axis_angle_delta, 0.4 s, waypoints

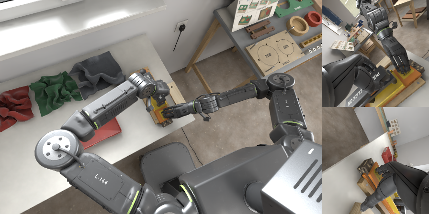R 371 -21 53, 39 9 -92, -12 99 5, 81, tips 13 -11 103, 19 90 104, 3 90 105, -11 90 102, -24 88 86. L 442 45 160, 0 1 -100, -7 100 1, 28, tips 13 -20 104, 17 -61 105, 3 -60 105, -11 -59 102, -23 -55 92. Base. Camera 244 231 866, 20 -23 -95, -36 -92 15

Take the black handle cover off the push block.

right position: -0.1 -0.1 -0.6; rotation: -0.99 -0.04 0.12 2.4; thumb: 0.0 0.0 0.0; index: 0.9 -0.3 0.0; middle: 0.0 0.1 0.0
left position: -1.2 9.7 0.0; rotation: -0.86 -0.50 0.00 0.5; gripper: 1.3; thumb: 0.0 -2.4 -0.8; index: 0.0 1.5 -0.4; middle: 0.1 0.7 -0.2; ring: 0.0 0.4 -0.1; little: 0.0 0.0 0.0
base: 0.0 0.0 0.0
